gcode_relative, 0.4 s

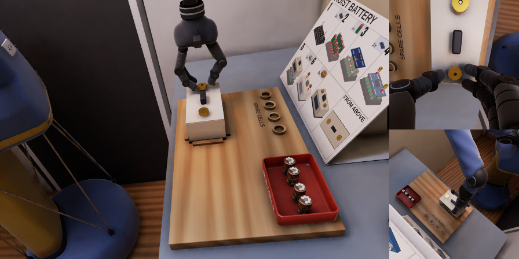R 596 -435 130, -1 0 -100, -87 49 0, 30, tips 0 -27 177, 15 26 178, -15 25 178. Base. Camera 287 -1038 515, 30 71 -64, 86 -50 -15

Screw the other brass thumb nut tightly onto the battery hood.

G91 G1 X0.4 Y1.8 Z-0.8 A0.1 B0.2 C42.5 S30.0
